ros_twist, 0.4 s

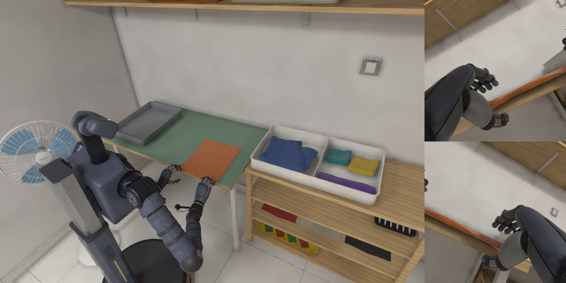R 461 -181 773, 84 34 -42, 43 5 90, 57, tips 15 10 125, 21 83 126, 4 83 125, -12 84 122, -28 86 109. L 439 3 774, 90 -14 -42, -43 -5 -90, 57, tips 15 -10 124, 21 -83 125, 4 -83 125, -13 -83 122, -28 -85 109. Base. Camera -283 -960 1880, 59 54 -60, 62 -78 -9

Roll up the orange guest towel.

right_twist: {linear: {x: 0.000, y: 0.000, z: -0.002}, angular: {x: 0.00, y: 0.00, z: 0.00}}
right_gripper: {position: 0.056}
right_thumb: {thumb_x: 0.000, thumb_y: 0.006, thumb_z: 0.000}
right_index: {index_x: 0.000, index_y: -0.005, index_z: 0.000}
right_middle: {middle_x: 0.000, middle_y: -0.004, middle_z: 0.000}
right_ring: {ring_x: 0.000, ring_y: -0.005, ring_z: 0.000}
right_little: {little_x: 0.000, little_y: -0.004, little_z: 0.000}
left_twist: {linear: {x: 0.001, y: 0.001, z: -0.002}, angular: {x: -0.01, y: -0.02, z: -0.01}}
left_gripper: {position: 0.056}
left_thumb: {thumb_x: 0.000, thumb_y: -0.006, thumb_z: 0.000}
left_index: {index_x: 0.000, index_y: 0.005, index_z: 0.000}
left_middle: {middle_x: 0.000, middle_y: 0.005, middle_z: 0.000}
left_ring: {ring_x: 0.000, ring_y: 0.005, ring_z: 0.000}
left_little: {little_x: 0.000, little_y: 0.006, little_z: 0.000}
cmd_vel: {linear: {x: 0.000, y: 0.000}, angular: {z: 0.000}}
